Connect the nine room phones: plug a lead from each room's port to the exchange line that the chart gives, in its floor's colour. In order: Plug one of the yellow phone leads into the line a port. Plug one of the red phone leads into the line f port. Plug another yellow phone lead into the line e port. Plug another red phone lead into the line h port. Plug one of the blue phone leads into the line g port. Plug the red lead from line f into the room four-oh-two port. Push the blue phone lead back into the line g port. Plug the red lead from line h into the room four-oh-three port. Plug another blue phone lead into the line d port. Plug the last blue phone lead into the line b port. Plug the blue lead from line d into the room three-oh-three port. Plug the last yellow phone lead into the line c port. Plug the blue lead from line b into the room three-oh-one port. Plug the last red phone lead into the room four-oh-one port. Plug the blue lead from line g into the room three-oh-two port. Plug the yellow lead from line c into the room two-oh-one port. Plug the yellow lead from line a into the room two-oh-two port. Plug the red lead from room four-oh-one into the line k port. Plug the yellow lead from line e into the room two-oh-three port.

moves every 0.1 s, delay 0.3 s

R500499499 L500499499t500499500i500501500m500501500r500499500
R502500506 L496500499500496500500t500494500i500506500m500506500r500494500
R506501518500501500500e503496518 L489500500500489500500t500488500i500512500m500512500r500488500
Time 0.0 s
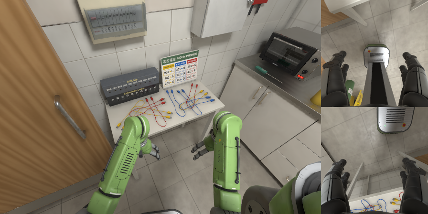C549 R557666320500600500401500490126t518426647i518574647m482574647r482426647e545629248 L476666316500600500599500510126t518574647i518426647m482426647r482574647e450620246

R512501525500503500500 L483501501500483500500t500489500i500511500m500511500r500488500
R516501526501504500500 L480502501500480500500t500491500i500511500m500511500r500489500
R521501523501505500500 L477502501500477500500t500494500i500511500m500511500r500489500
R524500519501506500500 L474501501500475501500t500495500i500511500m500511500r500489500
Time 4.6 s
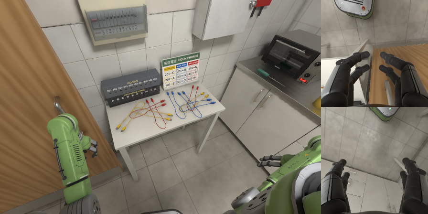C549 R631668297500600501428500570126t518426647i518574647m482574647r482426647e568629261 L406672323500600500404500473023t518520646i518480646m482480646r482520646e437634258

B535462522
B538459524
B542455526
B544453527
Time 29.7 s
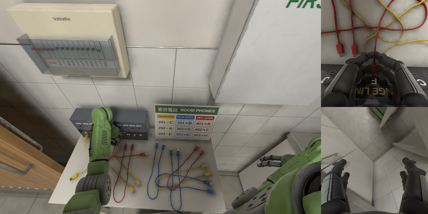C549 R631668296500600500428500570126t518426647i518574647m482574647r482426647e567629260 L429692351500600499400500504000t518504647i518495648m482488646r482512646e440637276

L499499503
L499499501
L499499500
L499499499
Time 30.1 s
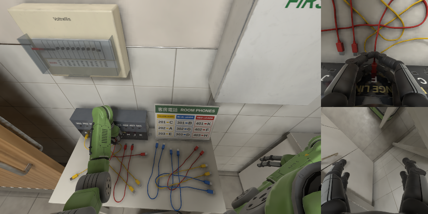C549 R631668297500600501428500570126t518426647i518574647m482574647r482426647e567629260 L429691352500600500400500504000t518504647i518495648m482488646r482512646e440637277

L500499498
hold
hold
Lt500470479i500544465m500540473r500460473
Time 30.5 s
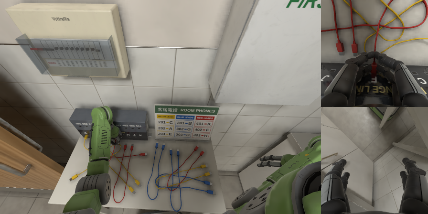C549 R631668296500600500428500570126t518426647i518574647m482574647r482426647e567629259 L429691350500600500400500504000t518504647i518495648m482488646r482512646e440637274

Lt500480487i500532478m500530483r500470483
Lt500500497i500506494m500510496r500491496
Lt500513500i500488499m500495501r500505501
Lt500513500i500486500m500494501r500507501
L499500498m500494501r500507501
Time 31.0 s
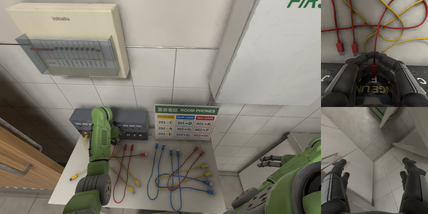C549 R631668296500600500428500570126t518426647i518574647m482574647r482426647e567629259 L429691350500600500400500504000t518506646i518495647m482487646r482512646e440637274

Lm500496500r500504500
Lm500499500r500501500
L499498499r500499500
L500491498
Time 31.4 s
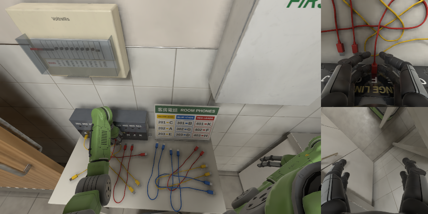C549 R631668296500600500428500570126t518426647i518574647m482574647r482426647e567629259 L429691350500600500400500504020t518518646i518482647m482481647r482519647e440637274

L500486494
L503489482500503500500
L505495471500507500500
L507498467499515500500
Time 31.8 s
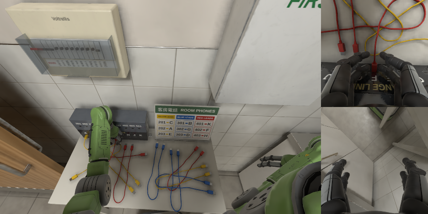C549 R631668296500600500428500570126t518426647i518574647m482574647r482426647e567629259 L429687348500600501400500504021t518519646i518481647m482481647r482519647e440637273

L507499469499524500500
L507500472499530500500
L507501474499534500500
L508501477500536500500
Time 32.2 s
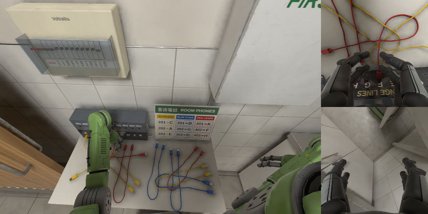C549 R631668296500600500428500570126t518426647i518574647m482574647r482426647e567629259 L432687337500600500403500526021t518519646i518481647m482481647r482518647e442640262

L509500479500538500500
L509500480499539500500
L510500481499539500500
L512500483500539499500
